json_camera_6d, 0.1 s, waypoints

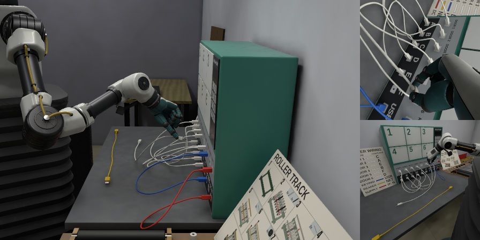R -10 50 1210, 58 81 -8, 23 -8 97, 0, tips 18 37 125, 23 58 126, 7 45 63, -11 43 56, -22 42 51. Base. Camera 1386, 2 -96 -28
{"arm": {"position": [-0.010, 0.050, 1.210], "rotation": [-0.779, 0.583, 0.233, 0.233, -0.075, 0.969], "gripper": 0.000, "thumb": [0.018, 0.037, 0.125], "index": [0.023, 0.058, 0.126], "middle": [0.007, 0.045, 0.063], "ring": [-0.011, 0.043, 0.056], "little": [-0.022, 0.042, 0.051]}, "base": [0.000, 0.000, 0.000]}

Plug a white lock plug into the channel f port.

{"arm": {"position": [0.015, 0.065, 1.230], "rotation": [-0.775, 0.624, 0.099, 0.065, -0.076, 0.995], "gripper": 0.000, "thumb": [0.021, 0.057, 0.117], "index": [0.020, 0.036, 0.116], "middle": [0.007, 0.045, 0.063], "ring": [-0.011, 0.043, 0.056], "little": [-0.022, 0.042, 0.051]}, "base": [0.000, 0.000, 0.000]}
